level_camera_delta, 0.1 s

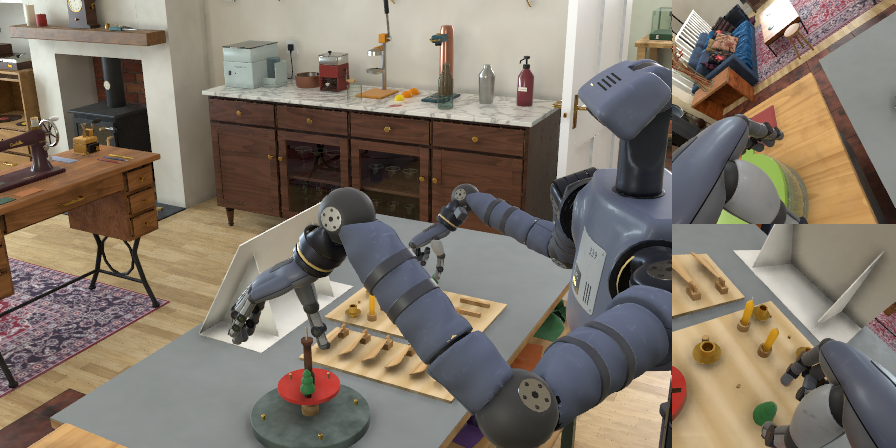R 202 843 1892, -1 98 -21, -100 0 8, 29, tips 15 16 124, 15 77 126, 6 43 74, -10 40 66, -21 39 59. L -89 539 1011, 0 100 0, 94 0 -35, 96, tips 15 12 123, 21 -106 124, 4 -106 125, -13 -107 122, -28 -104 102. Base. Camera 930, -1 35 94, 100 3 0

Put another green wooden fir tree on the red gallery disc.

R500503499500500500497t500503500i500496500m500501499r500500500l500500500 L500500500 B500500500
